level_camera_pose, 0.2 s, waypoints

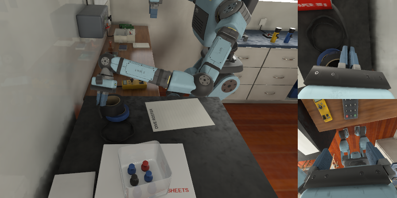R 38 259 1186, 0 100 0, -5 0 100, 94. L -177 498 614, -12 83 -55, -98 0 22, 5. Camera 604, 3 61 80, 100 -5 0
R509565546500600500495500600094 L456624404488583445402500522005

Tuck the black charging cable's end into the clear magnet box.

L456621402488583445402500522000
